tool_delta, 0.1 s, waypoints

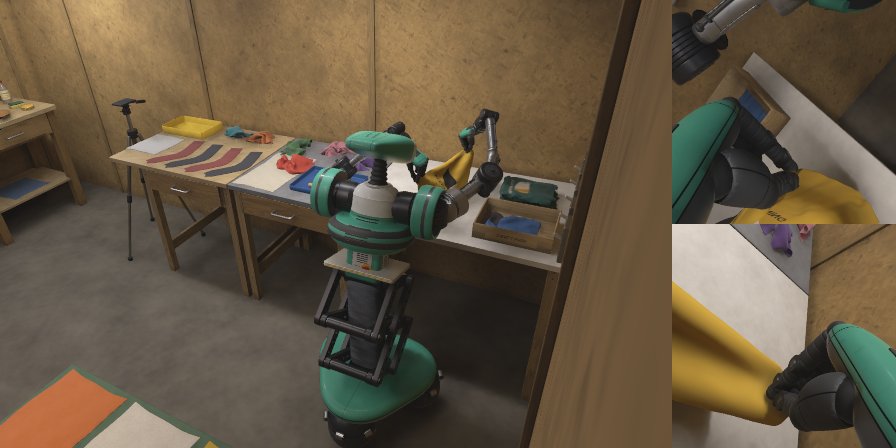R 551 935 2080, 18 97 17, -71 1 71, 0, tips 12 46 123, 21 48 125, 1 52 128, -12 47 121, -28 49 109. L 281 938 1817, 6 100 7, -72 -1 69, 0, tips 13 -40 125, 17 -51 125, 6 -45 63, -10 -43 56, -22 -42 51. Base. Camera 1164, -3 53 85, 100 5 0

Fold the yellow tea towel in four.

R489517456500494500501t506526486i498484492m504488493r500500500l501500500 L495518456500504500500t506467483i506531482m500500500r500500500l500500500 B501500501
